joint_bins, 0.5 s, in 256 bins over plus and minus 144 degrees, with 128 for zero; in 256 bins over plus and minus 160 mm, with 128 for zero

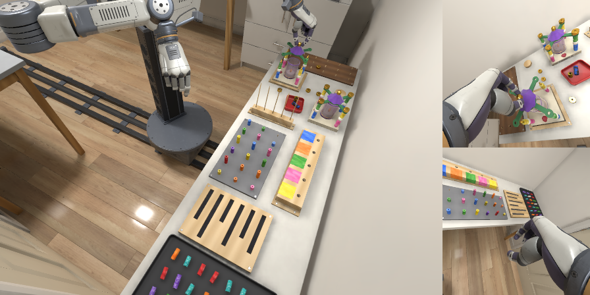R joints 97 54 -92 130 -122 91 -89, 485 -193 1010, 0 0 -100, 97 -26 0, 17, tips 15 24 125, 15 69 126, 6 43 74, -10 40 66, -22 39 60. L joints 104 74 -106 126 53 -85 90, 491 364 981, 1 2 -100, -81 -59 -2, 3, tips 17 -34 124, 17 -58 125, 6 -45 63, -10 -43 56, -22 -42 51. Torso joints 676. Base. Camera 1014 -471 1517, -44 38 -81, 61 79 4

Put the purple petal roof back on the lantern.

128 128 128 128 128 128 128 47 128 128 128 128 128 128 128 128 128 128 128 128 128 128 128 125 129 127 128 124 131 128 0 128 128 128 128 128 128 128 128 128 128 128 128 128 128 128 128 128 128 128
